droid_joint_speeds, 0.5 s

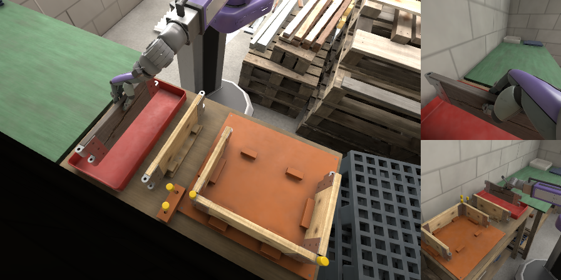R joints 70 84 50 -43 -53 113, 194 -662 152, 27 -53 -81, -89 -45 0, 12, tips 15 32 122, 21 59 122, 4 59 122, -13 58 119, -27 57 108. Torso joints 669. Base. Camera 716 -732 745, -33 33 -88, 65 76 3

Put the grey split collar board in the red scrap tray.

[0.00, -0.19, 0.013, -0.10, 0.14, 0.17, 1.00, 0.000, 0.000, 0.000, 0.000, 0.000, 0.000, 0.000, 0.000, 0.000, 0.000, 0.000, 0.000, 0.000, 0.000, 0.000, 0.000, 0.000, 0.000, 0.000]
